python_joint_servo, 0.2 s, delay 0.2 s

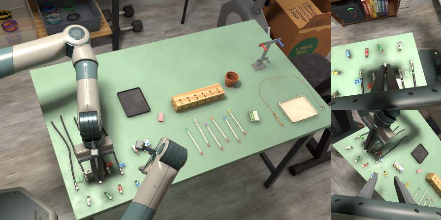R joints 76 21 -53 79 -89 101 -86, 668 -53 958, -13 43 -89, 63 73 26, 55. L joints 89 26 -100 119 -101 62 15, 502 -19 818, 6 -33 -94, -98 -17 0, 9. Torso joints 616. Camera 473 -627 2071, 22 56 -80, 97 -22 11
right.servo_j([1.319, 0.372, -0.924, 1.385, -1.546, 1.771, -1.506])
right.gripper.move(0.055)
left.servo_j([1.553, 0.457, -1.747, 2.074, -1.763, 1.085, 0.257])
left.gripper.move(0.009)
torso.move(0.616)

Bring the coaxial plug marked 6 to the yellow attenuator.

right.servo_j([1.317, 0.372, -0.924, 1.387, -1.547, 1.771, -1.506])
left.servo_j([1.631, 0.476, -1.707, 2.081, -1.645, 1.117, 0.226])
left.gripper.move(0.000)
torso.move(0.617)
